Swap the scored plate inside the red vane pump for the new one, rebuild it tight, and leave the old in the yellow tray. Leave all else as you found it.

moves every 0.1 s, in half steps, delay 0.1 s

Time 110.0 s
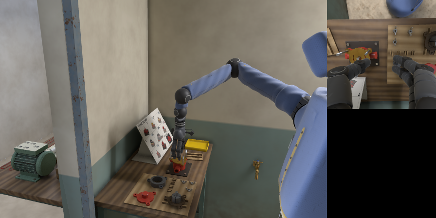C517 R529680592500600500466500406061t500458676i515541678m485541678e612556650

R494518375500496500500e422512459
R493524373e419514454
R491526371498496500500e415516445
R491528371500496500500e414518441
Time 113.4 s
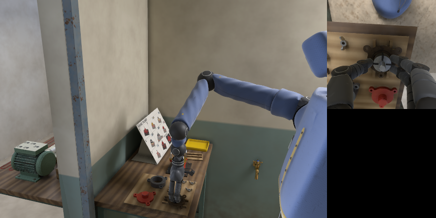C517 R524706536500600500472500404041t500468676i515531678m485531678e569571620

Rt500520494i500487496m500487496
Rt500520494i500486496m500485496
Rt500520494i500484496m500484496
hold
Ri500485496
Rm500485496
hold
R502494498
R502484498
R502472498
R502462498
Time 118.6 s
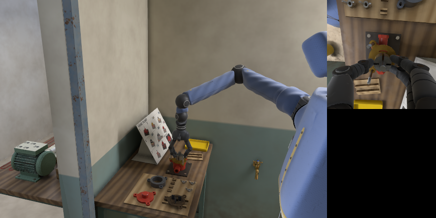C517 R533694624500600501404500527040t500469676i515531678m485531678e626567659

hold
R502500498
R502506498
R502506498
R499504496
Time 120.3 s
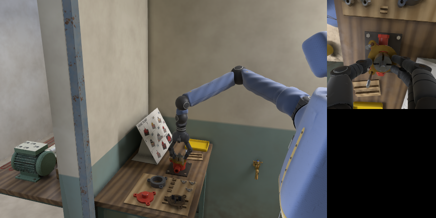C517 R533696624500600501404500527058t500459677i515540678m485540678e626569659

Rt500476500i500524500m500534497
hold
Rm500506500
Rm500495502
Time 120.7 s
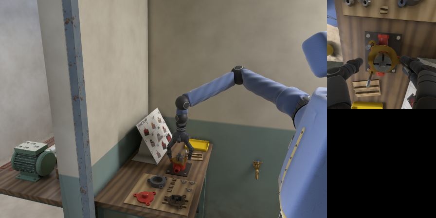C517 R533696624500600501404500527108t500436677i515563678m485571676e626569659

Rm500493502
hold
Rm500498500
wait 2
R502494498
R502488498
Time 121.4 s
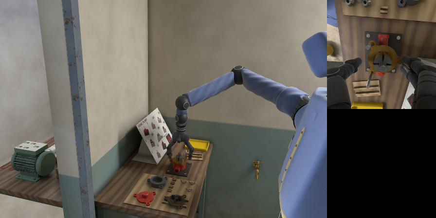C517 R533696624500600501404500527106t500435677i515563678m485564678e626569659

R502476498
R501458496e503478497
R501434496
R490426482500488500500
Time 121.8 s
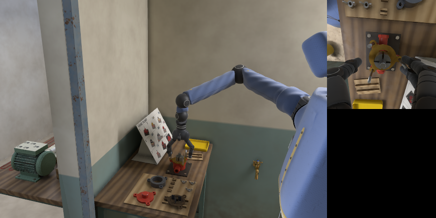C517 R533690624500600501404499526106t500435677i515563678m485564678e628564658

R470440455500462498500
R450464429502438498500e429468464
R436484409502422498500e410472454
R432498402500414498500e403482447
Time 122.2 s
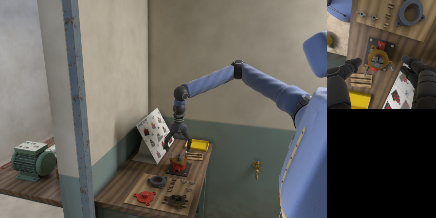C517 R525679613500600501400500492106t500435677i515563678m485564678e615556651

R432510404500414498500e404488445
R438522409500418500500e408500444
R442536412498422500500e415508445
R448546421498432500500
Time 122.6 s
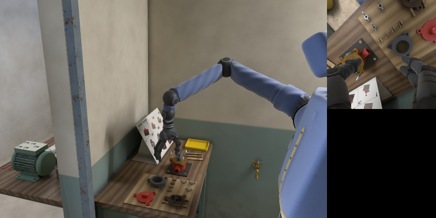C517 R509683592501600501426501433106t500435677i515563678m485564678e594555638

R455548434498444502500
R467544450498456502500
R479530468500472502500
R490516480500484502500
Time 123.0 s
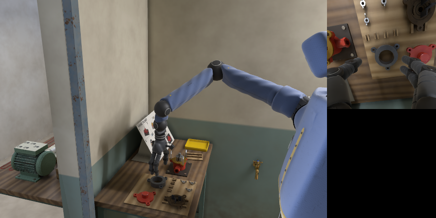C517 R500694580501600500458501409106t500435677i515563678m485564678e582559629

R498506490
hold
hold
R502508498
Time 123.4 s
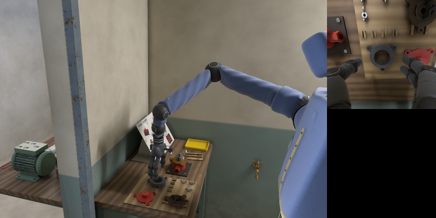C517 R499695578500600500462500407106t500435677i515563678m485564678e581559629

R500522498e491514496
R500538498
R499548496
R502550498
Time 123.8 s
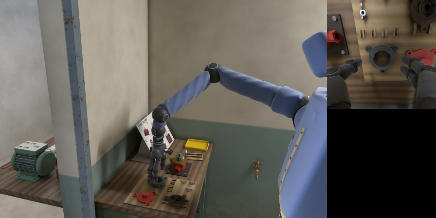C517 R499702578500600500462501407106t500435677i515563678m485564678e578564628

R502542498
R502530498
R502518498
R502506498
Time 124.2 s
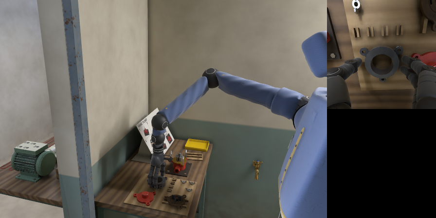C517 R499711578500600500462501407106t500435677i515563678m485564678e577569628

hold
R502498498
hold
Rt500504500i500496500m500495500
Rt500511500i500488500m500488500
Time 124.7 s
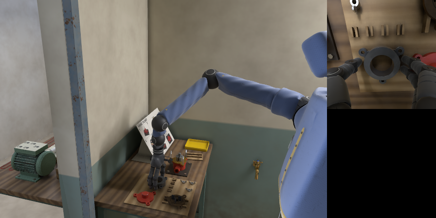C517 R499712578500600500462500407104t500436677i515563678m485563678e577570628

Rt500511500m500488500
Rt500508500i500488500m500489500
Rt500499500i500500499m500499500
Rt500503500i500493500m500493500
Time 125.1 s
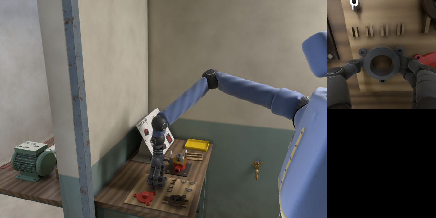C517 R499712578500600500462500407088t500444677i515554678m485554678e577570628

Rt500515499i500485499m500485499
Rt500525497i500478498m500478498
hold
Rt500529495i500475496m500474496
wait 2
R502486498
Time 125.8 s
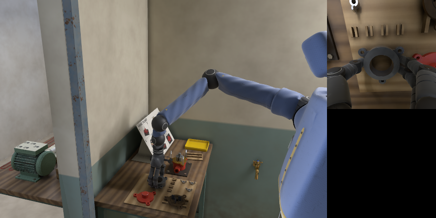C517 R499712578500600500462500407083t500446676i515551678m485551678e577570628

R502476498e502488500
R502460498e504478499
R502448498e509472502
R499448496e506478501
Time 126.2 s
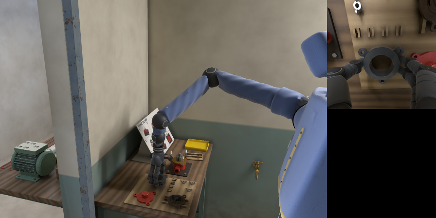C517 R499706578500600500462500407083t500446677i515551678m485551678e579565629

R501462496e504488501
R500478498e500494498
Re498502498
hold
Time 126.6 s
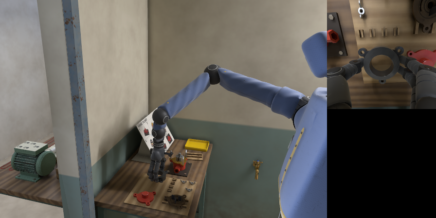C517 R499702578500600500462500407083t500446677i515551678m485551678e579563629

hold
R507482503
R512470510
R519456523e524478515
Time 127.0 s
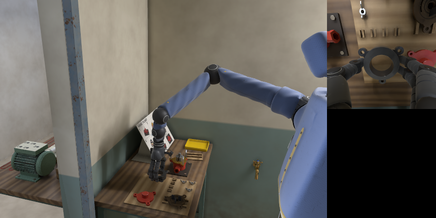C517 R500700579500600500462500407083t500446677i515551678m485551678e581562630

R526444533e536470523
R535434548e550468532
R545432556500500498500e559466537
R549438565e566470539
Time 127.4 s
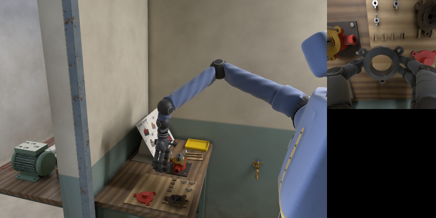C517 R507688590500600500462500407083t500446677i515551678m485551678e593554637

R552448571e568478539
R557462578e570484538
R558474582502500498500e572494540
R559484584e570502538
